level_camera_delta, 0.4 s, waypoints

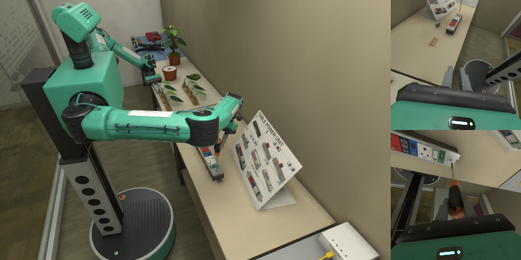R 75 709 785, -34 85 -40, 75 -1 -67, 32. L -282 735 1371, 41 56 -72, -86 -1 -50, 16. Base. Camera 942, -3 62 78, 100 4 0

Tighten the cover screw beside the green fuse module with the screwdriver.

R500503499501500500468 L500500500
